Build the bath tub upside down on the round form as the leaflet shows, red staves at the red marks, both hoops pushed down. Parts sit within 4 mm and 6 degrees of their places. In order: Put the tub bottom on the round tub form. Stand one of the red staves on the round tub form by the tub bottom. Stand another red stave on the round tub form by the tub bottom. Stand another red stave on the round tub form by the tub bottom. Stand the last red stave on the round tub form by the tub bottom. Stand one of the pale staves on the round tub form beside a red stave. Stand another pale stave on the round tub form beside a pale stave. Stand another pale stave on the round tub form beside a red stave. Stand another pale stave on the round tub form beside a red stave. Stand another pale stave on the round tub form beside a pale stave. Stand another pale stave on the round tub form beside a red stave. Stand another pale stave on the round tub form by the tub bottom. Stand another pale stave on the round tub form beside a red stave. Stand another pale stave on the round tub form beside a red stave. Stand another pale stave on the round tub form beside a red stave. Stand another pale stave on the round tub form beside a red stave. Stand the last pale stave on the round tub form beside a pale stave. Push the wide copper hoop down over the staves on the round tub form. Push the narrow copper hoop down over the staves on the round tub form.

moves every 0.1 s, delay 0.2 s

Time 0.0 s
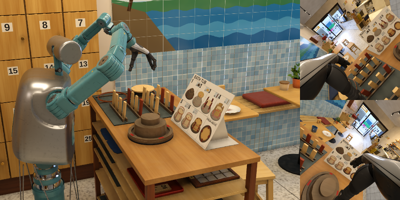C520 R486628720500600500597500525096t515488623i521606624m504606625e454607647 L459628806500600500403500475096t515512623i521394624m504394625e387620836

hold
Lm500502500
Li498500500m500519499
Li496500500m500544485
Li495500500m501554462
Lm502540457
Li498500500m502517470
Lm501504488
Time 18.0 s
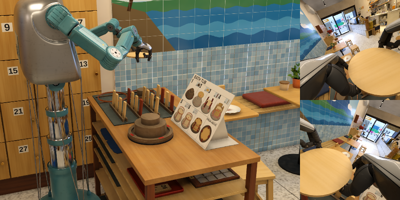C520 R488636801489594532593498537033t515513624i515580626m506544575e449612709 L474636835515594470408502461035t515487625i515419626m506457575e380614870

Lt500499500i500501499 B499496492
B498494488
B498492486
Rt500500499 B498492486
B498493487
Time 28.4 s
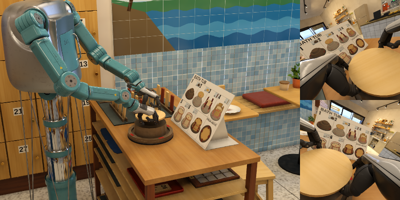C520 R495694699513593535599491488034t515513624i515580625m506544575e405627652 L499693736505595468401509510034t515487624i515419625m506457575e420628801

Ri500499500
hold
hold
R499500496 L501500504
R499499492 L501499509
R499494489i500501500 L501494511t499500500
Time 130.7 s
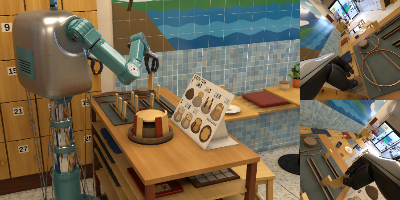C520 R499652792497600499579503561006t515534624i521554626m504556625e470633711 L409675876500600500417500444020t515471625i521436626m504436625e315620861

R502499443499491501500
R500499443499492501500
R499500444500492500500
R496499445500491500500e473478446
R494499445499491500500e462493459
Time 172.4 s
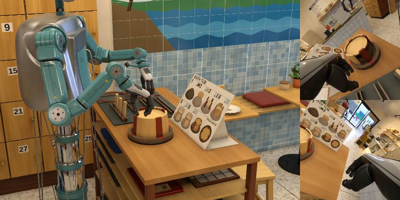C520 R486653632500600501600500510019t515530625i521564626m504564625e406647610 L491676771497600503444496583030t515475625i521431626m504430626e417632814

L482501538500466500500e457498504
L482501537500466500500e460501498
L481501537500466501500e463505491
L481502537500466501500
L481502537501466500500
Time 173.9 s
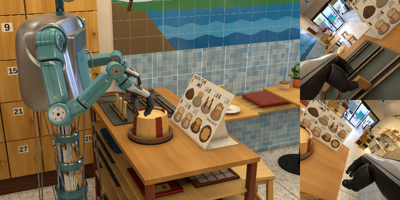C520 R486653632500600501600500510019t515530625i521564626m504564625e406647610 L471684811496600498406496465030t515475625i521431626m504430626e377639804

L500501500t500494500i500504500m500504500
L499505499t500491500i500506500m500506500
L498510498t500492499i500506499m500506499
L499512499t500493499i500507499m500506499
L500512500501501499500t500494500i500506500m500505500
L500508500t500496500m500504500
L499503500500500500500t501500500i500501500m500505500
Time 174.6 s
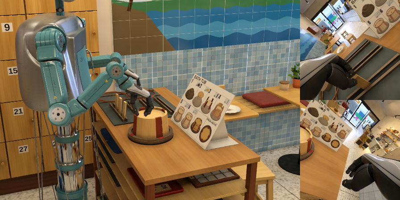C520 R486653632500600501600500510019t515530625i521564626m504564625e406647610 L470687811496600498406496465014t515466624i521438625m504437625e377640803

Lt500498500i500502500m500501500
L500500500t501492497i500505498m501501499
Lt501486495i499508497m501502498
Lt501484494i499510496m500504498
L500498500m500505498
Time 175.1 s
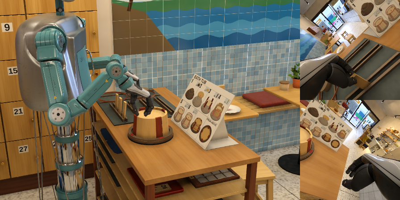C520 R486653632500600501600500510019t515530625i521564626m504564625e406647610 L470689811497600499406497466008t515464625i521442626m504441625e376640802

L500490500
L500480498500501500500
L501469490500507500500
L502464478500514500500
L503475463500519500500
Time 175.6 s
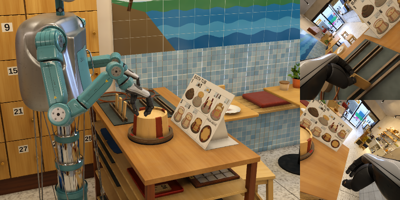C520 R486653632500600501600500510019t515530625i521564626m504564625e406647610 L470685811497600499406497466006t515462624i521442625m504441625e376639803

L503489451500521500500
L504496445500521500500
L504497444499521500500
L504498444499521500500
L504498444500522500500
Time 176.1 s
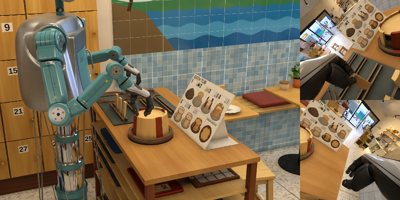C520 R486653632500600500600500510019t515530625i521564626m504564625e406647610 L472674790497600501400497498006t515462624i521442625m504441625e380637808

L504498444500522500500
L504498444499522501500
L504499444499521501500
L504500445499521500500
L504503446499518500500
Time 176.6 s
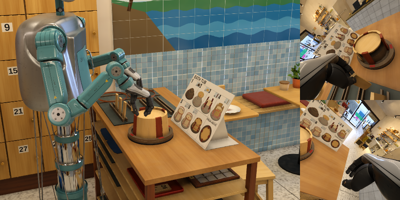C520 R486653632500600500600500510019t515530625i521564626m504564625e406647610 L474673761497600502407496537006t515462624i521442625m504441625e394641806

L504507449499514500500
L504514464
L503520481
L501515493
L500507499
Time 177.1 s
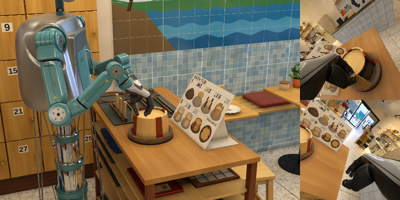C520 R486654632500600500600500510019t515530625i521564626m504564625e406647610 L476676735497600503421496561006t515462624i521442625m504441625e407647795

L500502500500501500500
hold
hold
hold
L501502499499498499500
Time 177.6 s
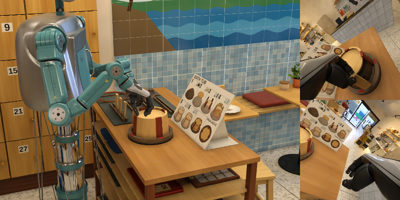C520 R486653632500600501600500510019t515530625i521564626m504564625e406647610 L476681733497600503422496562006t515462624i521442625m504441625e407648793

L503504497499497498500
L504505496
L505505495500499499500
L505505496
L504506498
L502507499
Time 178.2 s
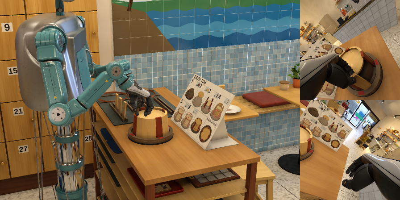C520 R486653632500600501600500510019t515530625i521564626m504564625e406647610 L478683731499600502420498560006t515462624i521442625m504441625e406649791

L501507499
L500505500
L500502500
L500501500
hold
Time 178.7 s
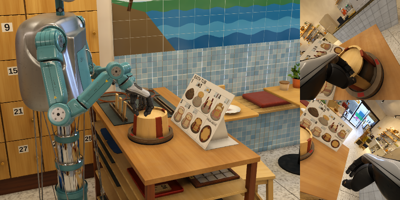C520 R486653632500600501600500510019t515530625i521564626m504564625e406647610 L479686730499600502420498560006t515462624i521442625m504441625e406649790

Lt502486496
hold
Lt502490497i500507498m500504499
Lt501496499i500502500m500501500
Lt500501500i500499500m500499500
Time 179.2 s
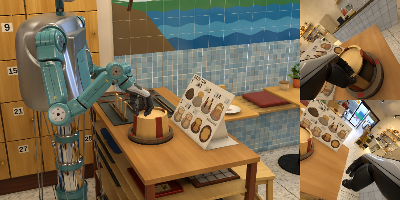C520 R486653632500600501600500510019t515530625i521564626m504564625e406647610 L479686730499600502420498560006t515462625i521442625m504441625e406649790

Lt500501500
Lt500502499i500499499m500498499
Lt500502500i500498500m500497500
Lt500506500i500495500m500495500
Li500496500m500497500
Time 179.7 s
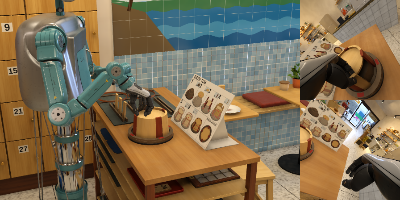C520 R486653632500600501600500510019t515530625i521564626m504564625e406647610 L479686730499600502420498560011t515465624i521440625m504439625e406649790

Lm500499500
hold
hold
hold
L500490500e500501498
L500479501500499500500
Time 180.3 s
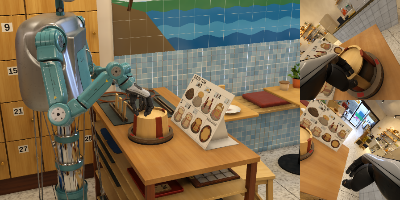C520 R486653632500600501600500510019t515530625i521564626m504564625e406647610 L479686730499600502420498560020t515470625i521436625m504435625e406649790

L503466503499493500500
L508459508499487500500
L518465520500483500500
L529475531500482500500
L534484537500482500500
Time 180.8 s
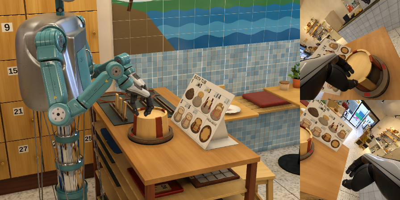C520 R486653632500600501600500510019t515530625i521564626m504564625e406647610 L481671733500600500413499549020t515470625i521436625m504436625e409650789

L533490536500482500500
L526495529500486499500
L518498520500491499500
L509499511500495499500
L504499504
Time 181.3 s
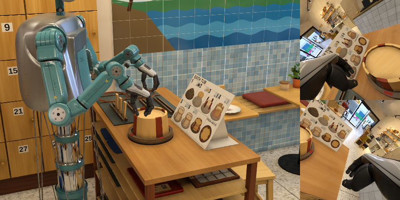C520 R486653632500600501600500510019t515530625i521564626m504564625e406647610 L497665750500600500402500522020t515470625i521436625m504436625e417648789

hold
hold
B499500501
B490502510
L499500500 B476504524
L496499501500500500500 B463505537
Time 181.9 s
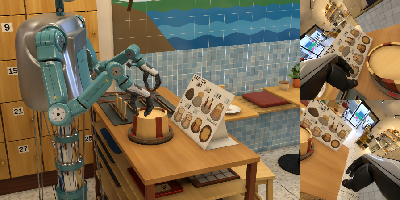C520 R486653632500600501600500510019t515530625i521564626m504564625e406647610 L499664752500600499402500519020t515470625i521436625m504436625e418647789

B458505541
B463505536
B478503522
hold
hold
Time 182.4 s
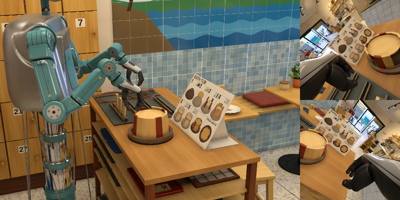C520 R475653648501600500598499522019t515530625i521564626m504564625e400647616 L472664768500600499400500506020t515470625i521436625m504436625e389648795

hold
hold
hold
hold
hold
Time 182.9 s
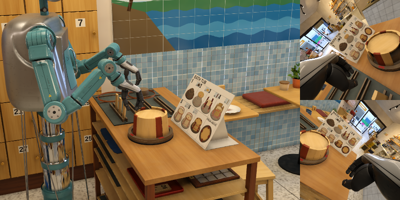C520 R476654649500600501597500523019t515530625i521564626m504564625e399647617 L471665769500600500400500505020t515470625i521436625m504436625e386648795

hold
hold
L492501507500496500500t500502500i500498500m500498500
L485503514500492501500t500505500i500495500m500495500
L475509522500487501500
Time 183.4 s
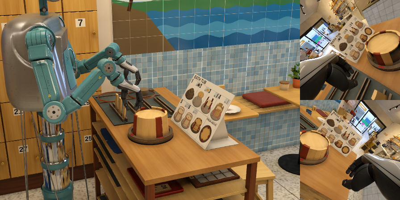C520 R475653649500600501597500523019t515530625i521564626m504564625e399647617 L471664769500600500400500505020t515470625i521436625m504436625e386648795

L468517528500483502500
L468527529500481502500
L473533525500481502500
L483533515500486501500
L492528506501491501500
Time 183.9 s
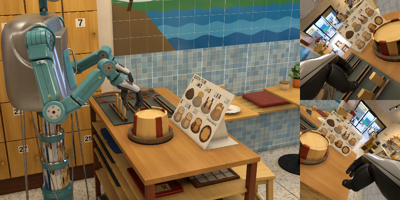C520 R475653649500600501597500523019t515530625i521564626m504564625e399647617 L458672781498600499402498480030t515475625i521431625m504431625e370649796

L498518502
L500508500
L501501500500500500500
L500500500
hold
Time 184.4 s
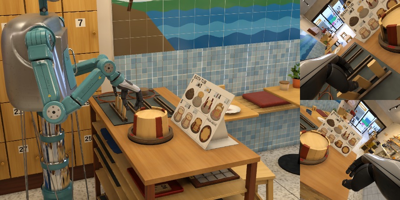C520 R476653649500600501597500523019t515530625i521564626m504564625e399647617 L453683785497600499406497466030t515475625i521431625m504431625e362650792

hold
L501505500t500493500i500504500m500505500
L501510500
L500513499t500494500i500505500m500505500
L500512499t500495500i500505500m500505500
L500508500t500495500i500505500m500505500
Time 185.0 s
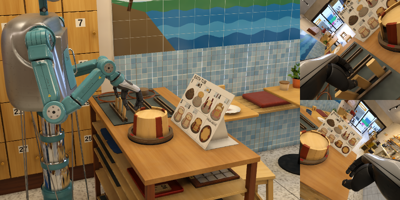C520 R476653649500600501597500523019t515530625i521564626m504564625e399647617 L453686785497600499406496466020t515470625i521434625m504435625e362650792

Lt500495500i500505500m500505500
Lt500495500i500505500m500505500
Lt500495500i500505500m500505500
Lt500497499i500501500m500501500
Lt501491496i500504498m500502498
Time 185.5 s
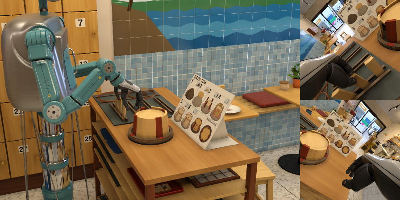C520 R476653649500600501597500523019t515530625i521564626m504564625e399647617 L454689785497600499406496466009t515464625i521441626m504441626e361650791

L500499500t502486495i499507497m500503498
L500491500t502485494i499509496m500505497
L500480500500502500500
L500467500500510500500t501486495
L501456500500520500500
